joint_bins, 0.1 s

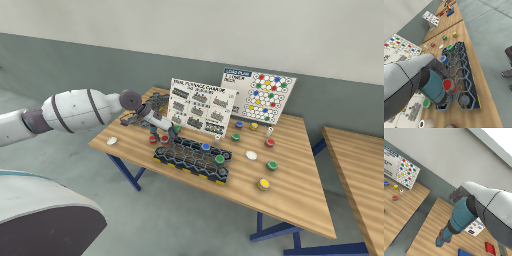R joints 17 107 18 90 105 -76 6, 566 -635 620, 0 0 -100, 100 0 0, 119, tips 21 -14 152, 30 130 154, 6 130 155. L joints 45 76 -45 118 97 -56 -42, 505 311 134, 0 1 -100, -31 95 1, 41, tips 21 -27 153, 34 -88 155, 9 -89 154. Torso joints 545. Base. Head 20 46. Camera 135 28 675, 65 24 -72, 34 -94 0

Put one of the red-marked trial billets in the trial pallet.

128 128 128 128 128 128 128 255 128 128 128 128 128 128 128 128 128 131 120 126 132 121 123 137 57 128 128 128 128 128 128 128 128 128 128 128 128 128 128 128
